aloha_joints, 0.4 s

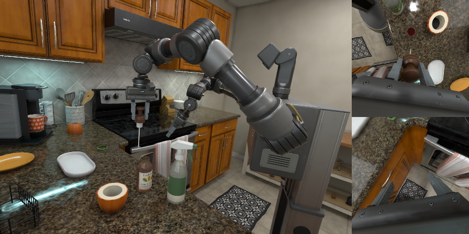R joints 110 24 -108 116 -65 -19 -14, 566 -121 130, 52 14 -84, 26 -97 1, 90. L joints 135 13 -132 77 -72 48 95, 580 217 292, 1 0 -100, 77 64 1, 41. Torso joints 751. Base. Camera 209 891 480, 30 -93 -23, -94 -32 8
[2.349, 0.220, -2.308, 1.335, -1.264, 0.845, 1.659, 0.38, 1.924, 0.417, -1.889, 2.032, -1.143, -0.335, -0.249, 0.82, 0.751, 0.000, 0.000, 0.000]

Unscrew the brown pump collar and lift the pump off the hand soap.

[2.349, 0.222, -2.308, 1.338, -1.265, 0.846, 1.658, 0.29, 1.924, 0.415, -1.889, 2.033, -1.145, -0.335, -0.245, 0.82, 0.751, 0.012, 0.000, -0.025]
